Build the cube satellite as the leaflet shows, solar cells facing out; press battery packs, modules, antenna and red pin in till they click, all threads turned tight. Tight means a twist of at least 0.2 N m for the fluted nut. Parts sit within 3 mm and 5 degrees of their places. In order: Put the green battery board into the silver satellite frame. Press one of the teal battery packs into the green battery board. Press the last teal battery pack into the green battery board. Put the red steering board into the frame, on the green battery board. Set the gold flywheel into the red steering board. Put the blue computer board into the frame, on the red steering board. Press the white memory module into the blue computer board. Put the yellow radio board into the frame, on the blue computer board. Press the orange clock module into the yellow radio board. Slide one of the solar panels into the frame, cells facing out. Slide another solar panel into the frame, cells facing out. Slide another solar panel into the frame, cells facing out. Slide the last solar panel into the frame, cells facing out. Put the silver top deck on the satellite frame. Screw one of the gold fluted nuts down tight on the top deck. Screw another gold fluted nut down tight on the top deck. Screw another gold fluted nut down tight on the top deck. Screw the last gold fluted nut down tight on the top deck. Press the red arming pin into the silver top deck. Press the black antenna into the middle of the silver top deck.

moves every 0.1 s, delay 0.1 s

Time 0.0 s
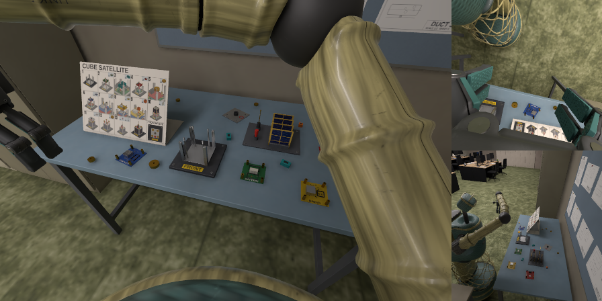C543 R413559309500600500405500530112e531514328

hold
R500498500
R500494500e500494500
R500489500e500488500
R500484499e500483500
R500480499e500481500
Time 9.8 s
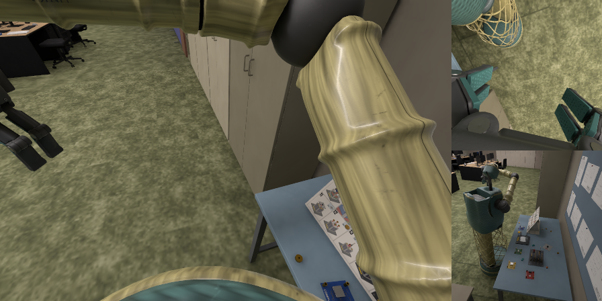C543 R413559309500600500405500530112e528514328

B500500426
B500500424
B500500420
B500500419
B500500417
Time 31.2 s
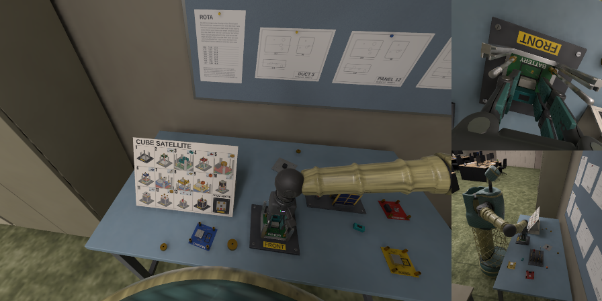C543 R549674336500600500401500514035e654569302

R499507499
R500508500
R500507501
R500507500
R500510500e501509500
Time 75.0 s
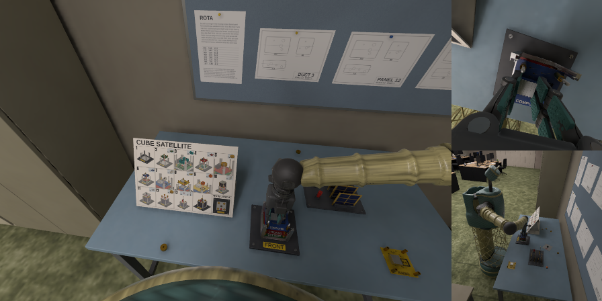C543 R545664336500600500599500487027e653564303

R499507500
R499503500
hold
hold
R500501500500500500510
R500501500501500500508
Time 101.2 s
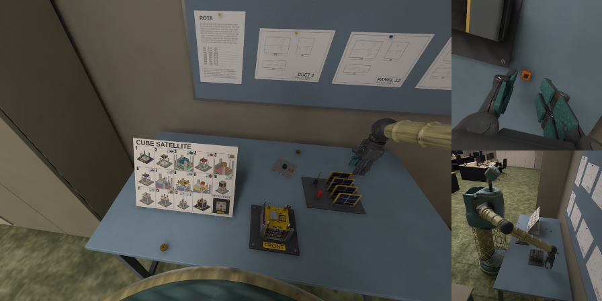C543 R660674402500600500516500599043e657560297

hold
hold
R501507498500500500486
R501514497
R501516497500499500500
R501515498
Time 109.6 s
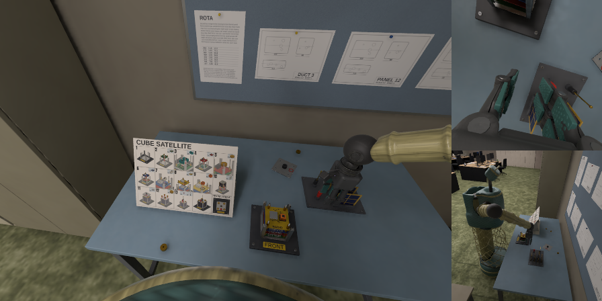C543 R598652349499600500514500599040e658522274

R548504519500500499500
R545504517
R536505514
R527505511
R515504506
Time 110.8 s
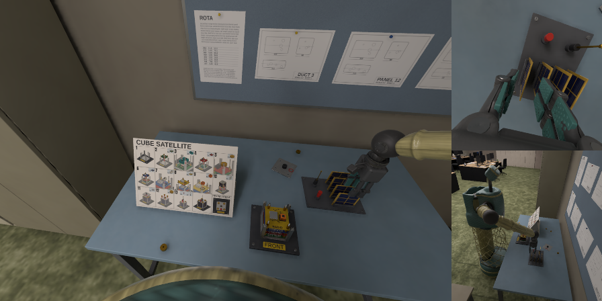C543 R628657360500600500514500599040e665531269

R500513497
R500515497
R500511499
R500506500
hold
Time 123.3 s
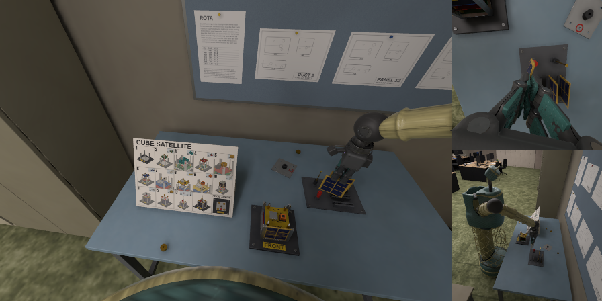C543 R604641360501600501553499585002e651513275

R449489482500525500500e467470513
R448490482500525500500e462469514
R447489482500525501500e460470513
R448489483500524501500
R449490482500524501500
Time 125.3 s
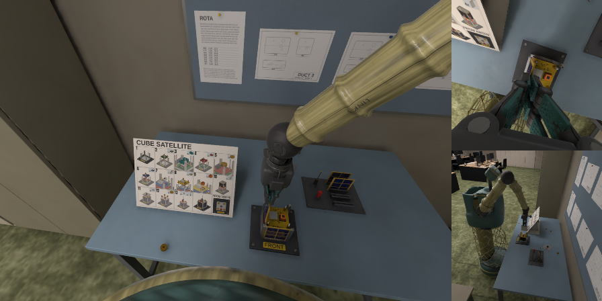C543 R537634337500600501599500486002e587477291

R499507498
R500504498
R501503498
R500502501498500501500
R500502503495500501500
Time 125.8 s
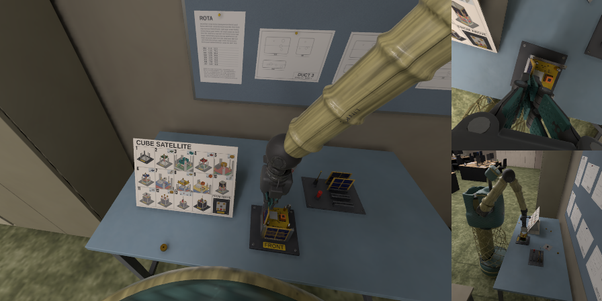C543 R537638336500600506599501486002e578475293

R501504503
R501505501498500500500
R499502500
hold
hold
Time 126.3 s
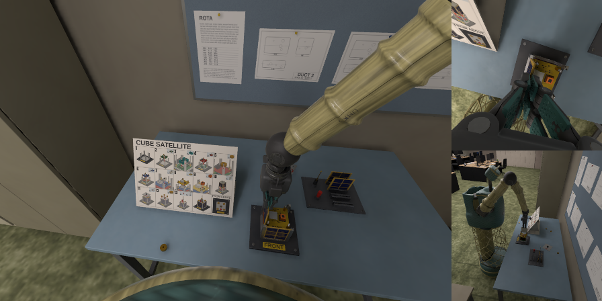C543 R537640337500600501599500486002e584479296

hold
R500511500
R499523500
R499532500
R500534500
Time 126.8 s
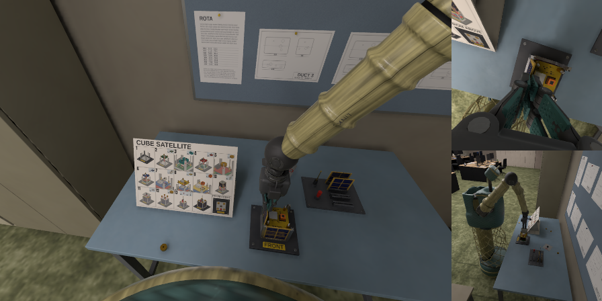C543 R537643337500600501599500486002e581481300

R500528500500500501500e477515520
R500520500
R500513499
R500508499
R499504500
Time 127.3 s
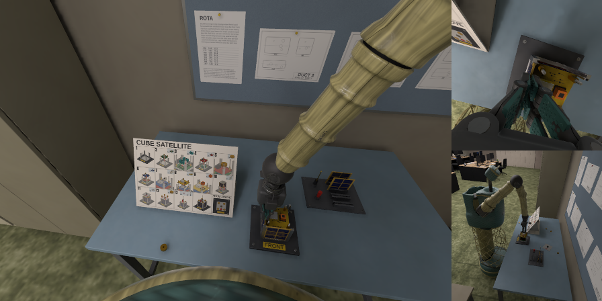C543 R537658337499600501599501486002e571488310

hold
hold
R500500500500500500510
R500500500500500500503
R500498500
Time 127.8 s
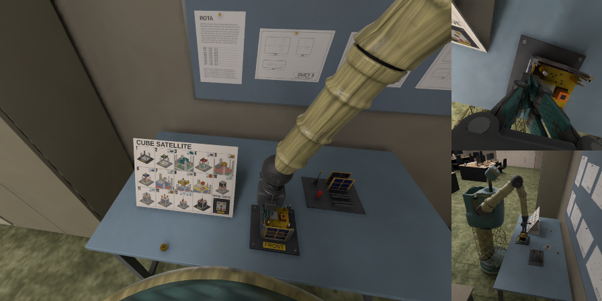C543 R537659337499600501599501486007e569489310

R500488500
R503477501499501499500
R520478508499509499500
R538486516500518500500
R547495521500522500500
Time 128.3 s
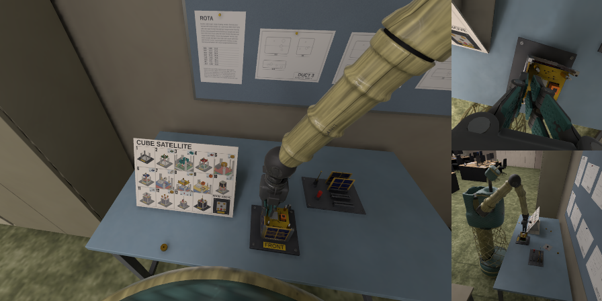C543 R541652339500600500598500480008e579486305

R549500523500524500532e530505494
R548502523500524500500e526506496
R549502523500524499500
R550503523500524499500
R550503523500524499500
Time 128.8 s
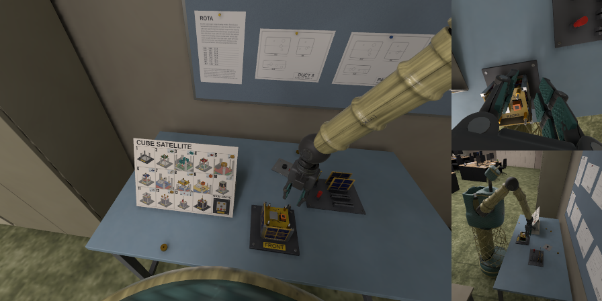C543 R568651351500600500580500440040e597488301

R549503522500524499500
R549502523501524499500
R548502523501524499500
R548502523500524499500e522514498
R549503523500524500500e527517497
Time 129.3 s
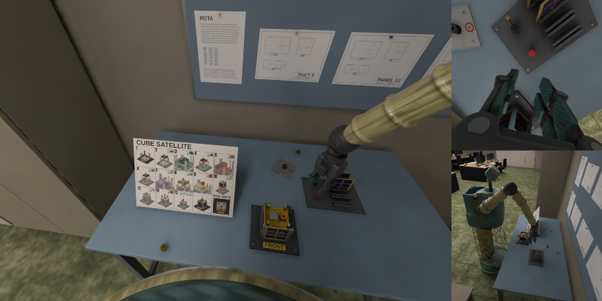C543 R595653363500600500544500410040e611495300

R550503522501523500500e525517498
R548503522501523499500e527519497
R543504520500522499500e523520499
R536504517500517499500e516517501
R527504513500513499500e517516498
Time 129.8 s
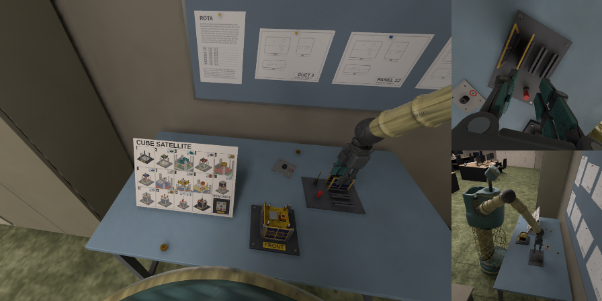C543 R622655375499600499500499400040e626505298

R516504508501508499500e513512498
R507504503501504499500
R501501501
hold
hold
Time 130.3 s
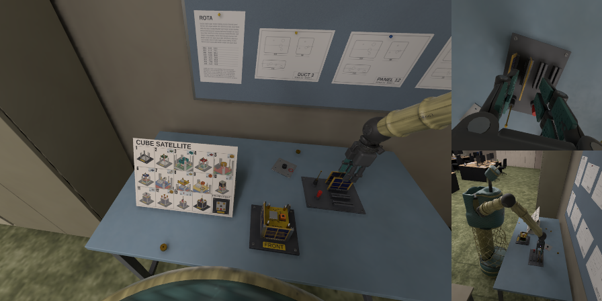C543 R631657379500600500486500401040e631510298

R500500500
R500501500500500500482
R500507500
R500512500
R500514501
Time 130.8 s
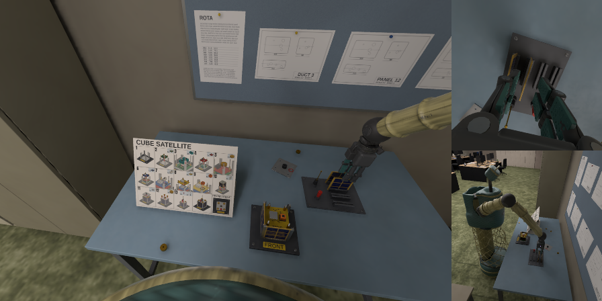C543 R631658379500600500486500401026e631511299

R500511501
R500506500
hold
hold
R500499500500499500478
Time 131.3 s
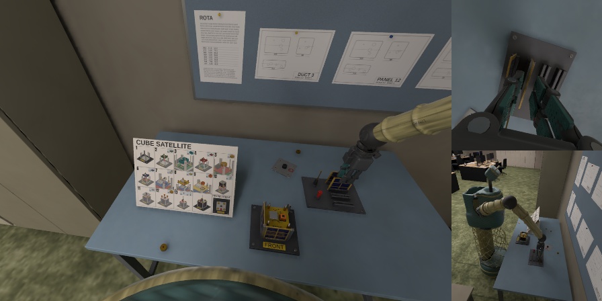C543 R631663379500600500486500401022e632514301

R500500500
hold
hold
hold
hold
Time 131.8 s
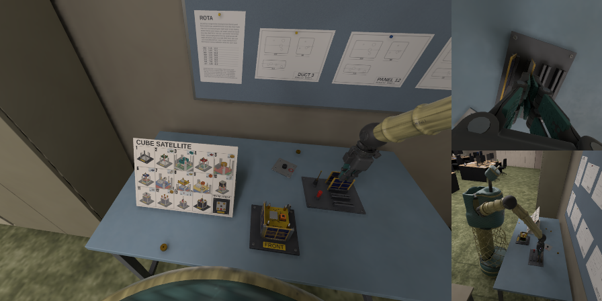C543 R631663379500600500487500401002e632514301

R499487500
R498475499
R491466494500495500500
R481465488500488500500
R469471481500481500500
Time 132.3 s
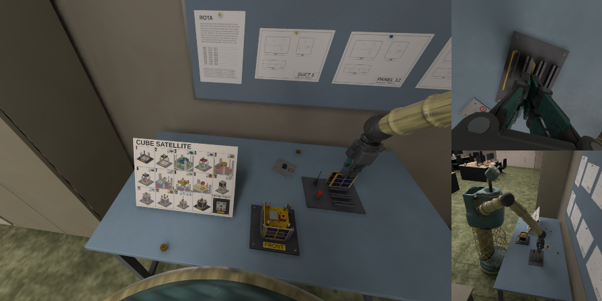C543 R628652377500600500493500400002e632508296

R460481475499475500500
R457486473499473500500e494481486
R456487473499473501500e494483487
R456488472499472501500
R456489471499472500500
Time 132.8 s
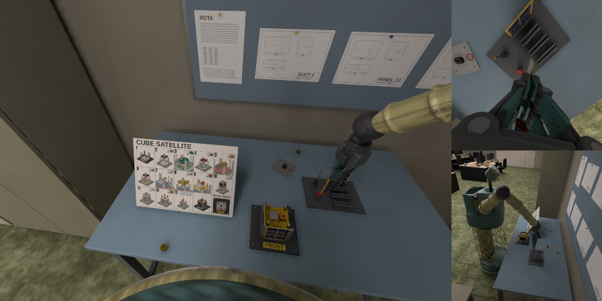C543 R606642364500600500540500408002e629496286

R456488472500472500500
R456488472499472501500
R456488472499472501500
R457489472499473501500
R456489473499473501500
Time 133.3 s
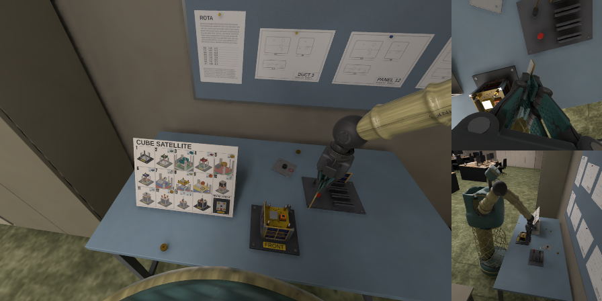C543 R582635348500600500582500442002e625489281

R457490474500474501500
R464492477500477500500
R473494483499483500500
R481498489499488501500e497499503
R488501493499492501500
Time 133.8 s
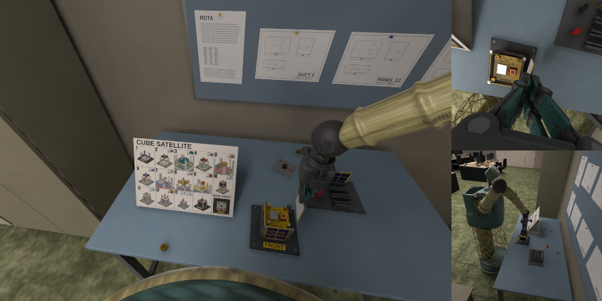C543 R563631336501600500598499480002e622485280

R493501496500496501500
R497502498
R499501499500500500500
hold
hold
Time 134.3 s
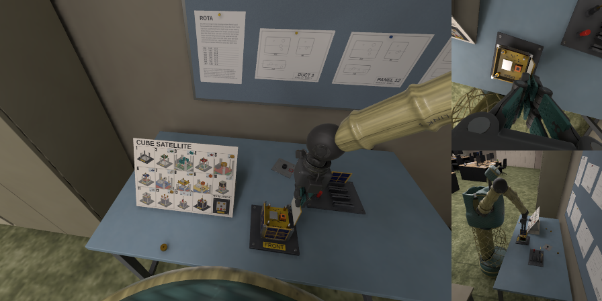C543 R560632334500600500599500486002e620485281

R499505501498500500500
R500509502497499501500
R500509503497499501500
R500508502497500500500
R500507500
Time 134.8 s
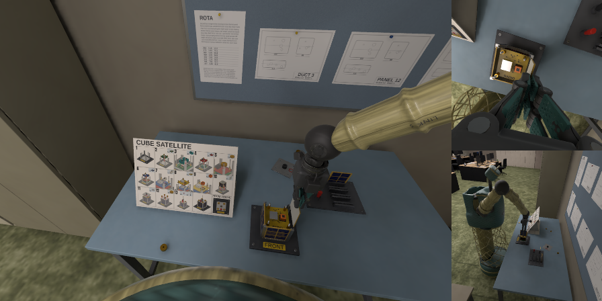C543 R560635335499600496599500486002e622489284

R499506500500500500500
R500504501
R501502502501500500500
R500502500503500500500
R499503497505500499500
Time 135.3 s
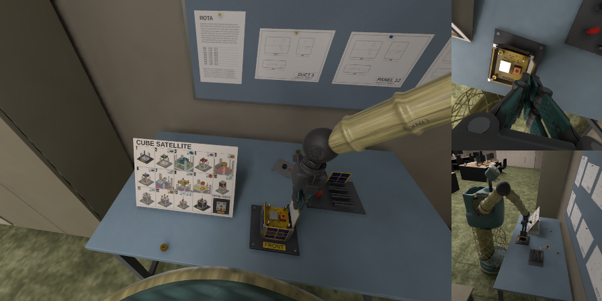C543 R560638335499600495599500486002e621490287

R499503497504500499500
R499503499502500500500
R500503500
hold
hold
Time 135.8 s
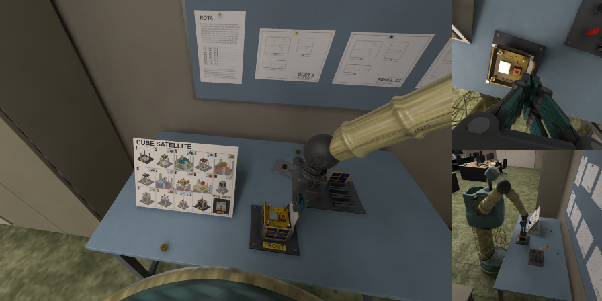C543 R560640334500600500599500486002e618488287

hold
hold
R500511500
R500523500
R499532500
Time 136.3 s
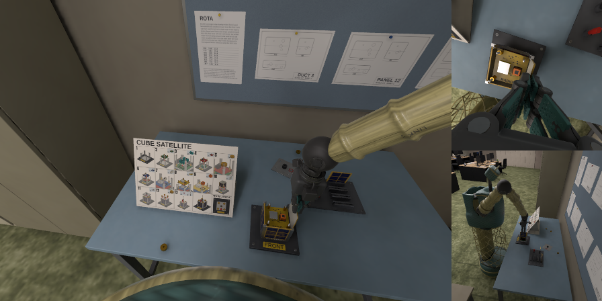C543 R560643334500600500599500486002e617489289

R499534500
R499528500e481510524
R500519500
R500513499
R499509500
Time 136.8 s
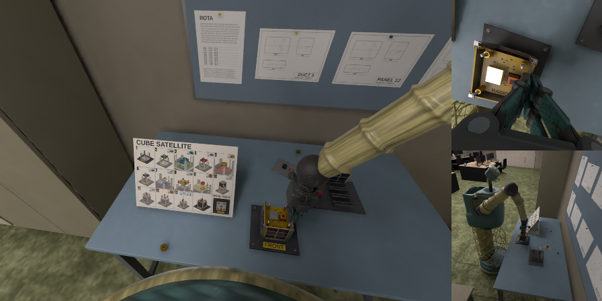C543 R560657334500600500599500486002e609495301

R500504500
hold
hold
R500501500500500500510
R500501500500500500503
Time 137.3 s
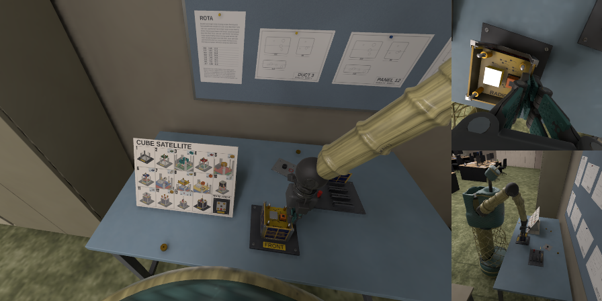C543 R560659334500600500599500486002e608496303

R499494500
R499483500
R509477506500505499500
R525481518499515499500
R537490529499523500500
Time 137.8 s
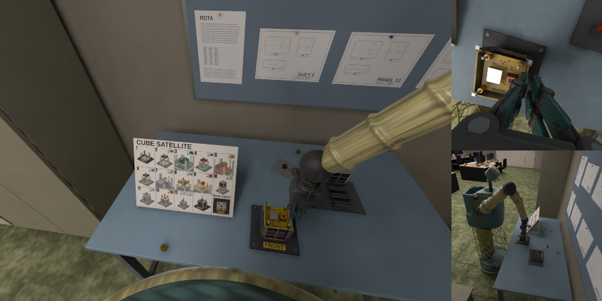C543 R564652336500600500598500480008e612493298

R542498534500527500500
R543502534500527500532
R543502533500527500500
R542503532501527499500
R543503533501528499500
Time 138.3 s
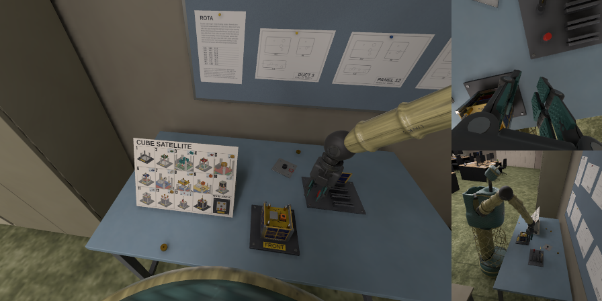C543 R587652354499600499576500435040e625498292

R543503534500527499500e506510505
R542502534500527499500e504511507
R542503533500527499500e504512508
R543503533501527499500e505514509
R542503532501526499500e504515510
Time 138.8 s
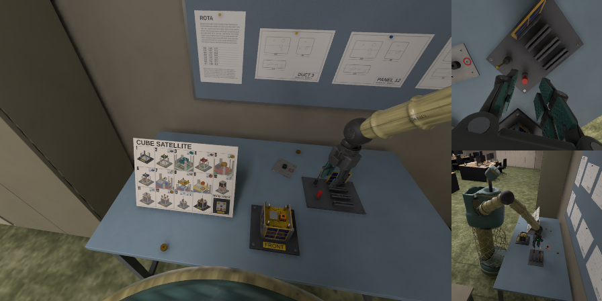C543 R611653373500600499532499405040e630505295

R541503532501526499500e502516511
R535504528500523499500e501516512
R527505522501517500500e500513511
R518505515501512500500e499510509
R510504508501507499500e499506506
